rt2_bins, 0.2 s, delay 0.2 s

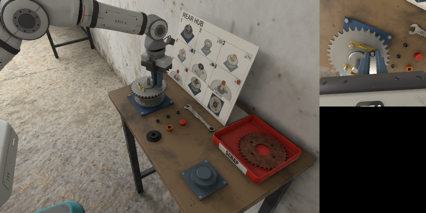R 736 108 96, -1 0 -100, 55 -83 -1, 12. Base. Camera 498 -594 605, 25 72 -65, 93 -36 -4

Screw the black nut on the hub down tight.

0 128 128 128 128 129 121 234 128 128 128
